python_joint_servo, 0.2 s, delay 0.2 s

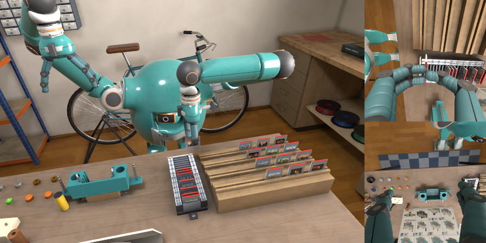R joints 45 143 22 93 -32 115 123, 311 -310 324, 0 0 -100, 0 100 0, 126, tips 0 -75 146, 12 74 147, -12 74 147. L joints 141 55 -78 110 -61 93 86, 403 43 118, -1 0 -100, 100 -1 -1, 0, tips 0 8 129, 12 -7 130, -12 -7 130. Torso joints 352. Base. Camera 1010 -64 598, -83 11 -55, 17 98 -6
right.servo_j([0.791, 2.489, 0.385, 1.620, -0.551, 2.006, 2.153])
right.gripper.move(0.126)
right.move_thumb(0.000, -0.075, 0.146)
right.move_index(0.012, 0.074, 0.147)
right.move_middle(-0.012, 0.074, 0.147)
left.servo_j([2.469, 0.966, -1.356, 1.923, -1.068, 1.617, 1.508])
left.gripper.move(0.000)
left.move_thumb(0.000, 0.008, 0.129)
left.move_index(0.012, -0.007, 0.130)
left.move_middle(-0.012, -0.007, 0.130)
torso.move(0.352)
base.move(0.000, 0.000, 0.000)

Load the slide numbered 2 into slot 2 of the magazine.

right.servo_j([0.791, 2.489, 0.386, 1.620, -0.550, 2.006, 2.153])
left.servo_j([2.459, 0.833, -1.385, 1.854, -1.113, 1.564, 1.552])
left.move_thumb(0.000, -0.003, 0.122)
left.move_index(0.012, 0.002, 0.125)
left.move_middle(-0.012, 0.003, 0.125)
